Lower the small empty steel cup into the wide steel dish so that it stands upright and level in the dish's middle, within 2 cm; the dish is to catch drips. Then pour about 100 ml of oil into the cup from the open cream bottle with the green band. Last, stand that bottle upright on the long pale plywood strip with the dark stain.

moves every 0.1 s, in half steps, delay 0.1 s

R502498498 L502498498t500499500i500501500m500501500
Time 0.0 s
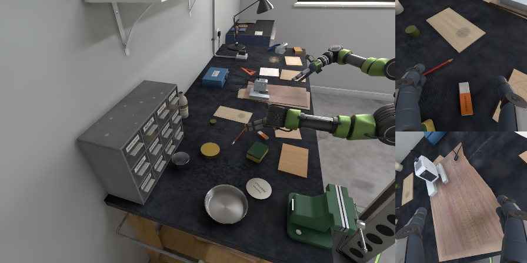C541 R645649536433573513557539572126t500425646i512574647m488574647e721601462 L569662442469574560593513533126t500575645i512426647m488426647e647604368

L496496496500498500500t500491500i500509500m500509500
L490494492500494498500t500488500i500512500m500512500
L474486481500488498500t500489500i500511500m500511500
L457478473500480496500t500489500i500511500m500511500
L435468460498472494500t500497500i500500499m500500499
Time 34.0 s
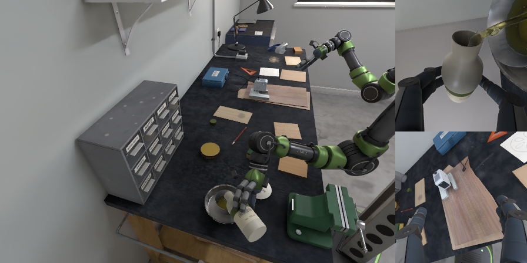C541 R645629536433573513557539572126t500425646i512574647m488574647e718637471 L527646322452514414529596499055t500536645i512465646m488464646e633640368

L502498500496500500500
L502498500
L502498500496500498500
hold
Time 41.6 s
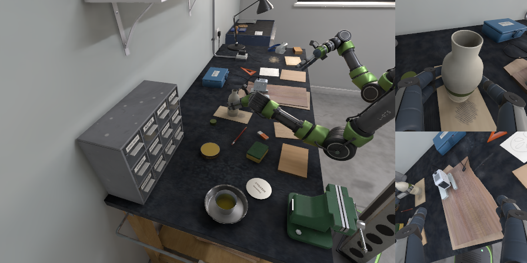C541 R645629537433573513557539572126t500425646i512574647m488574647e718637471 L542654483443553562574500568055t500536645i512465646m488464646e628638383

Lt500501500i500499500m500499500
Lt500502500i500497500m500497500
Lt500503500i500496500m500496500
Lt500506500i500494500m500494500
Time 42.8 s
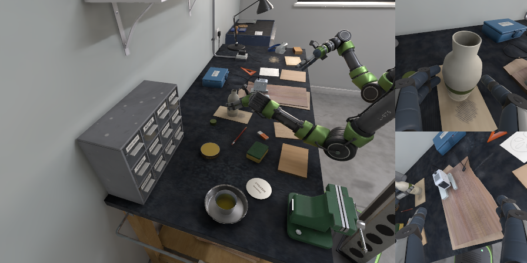C541 R645629537433573513557539572126t500425646i512574647m488574647e718637471 L543652482443553562574500568078t500548645i512453647m488453647e629638382

L543454453
L547440447
L549426445
L547414445
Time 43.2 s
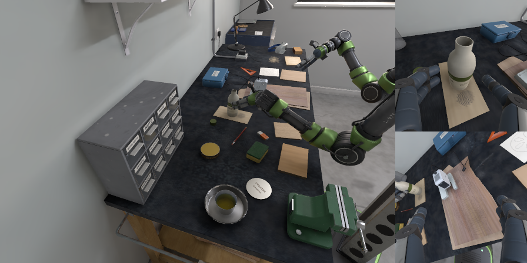C541 R645629536433573513557539572126t500425646i512574647m488574647e718637471 L550644475443553562574500568079t500548645i512453647m488453646e635640377

L543416453
L535432463
L523452475
hold
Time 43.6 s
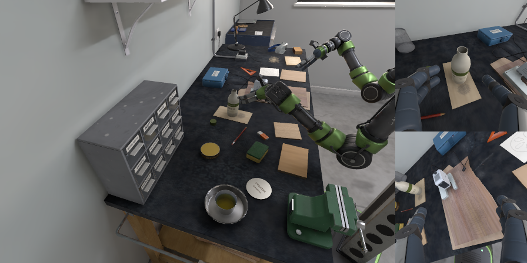C541 R645629536433573513557539572126t500425646i512574647m488574647e718637471 L556633468443553562574500568079t500548645i512453647m488452646e638640375

L506488492
hold
hold
hold
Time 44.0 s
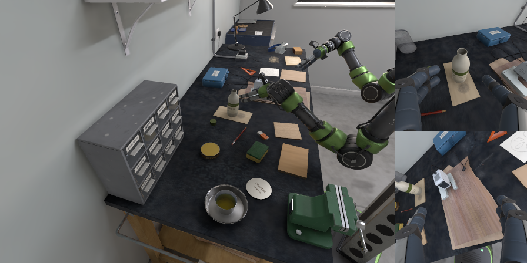C541 R645629537433573513557539572126t500425646i512574647m488574647e718637471 L557632468443553562574500568079t500548645i512453647m488452646e638640375

hold
hold
hold
hold
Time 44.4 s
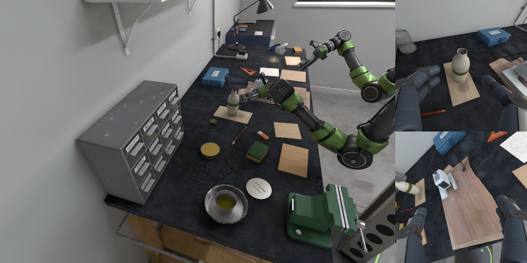C541 R645629536433573513557539572126t500425646i512574647m488574647e718637471 L557632468443553562574500568079t500548645i512453647m488452646e638640375

hold
hold
hold
hold
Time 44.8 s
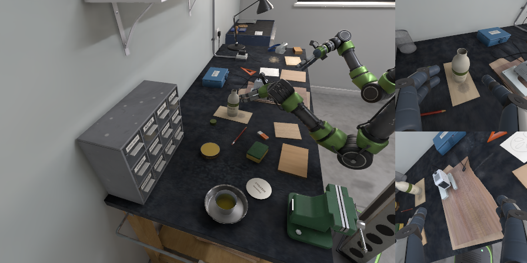C541 R645629536433573513557539572126t500425646i512574647m488574647e718637471 L557632468443553562574500568079t500548645i512453647m488452646e638640375

hold
hold
hold
hold
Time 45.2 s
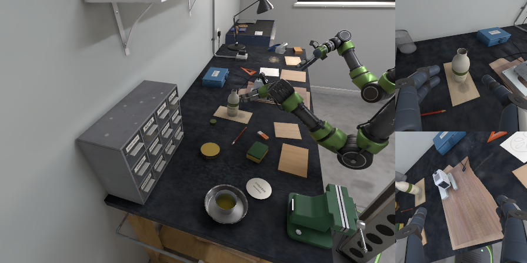C541 R645629536433573513557539572126t500425646i512574647m488574647e718637471 L557632468443553562574500568079t500548645i512453647m488452646e638640375

done
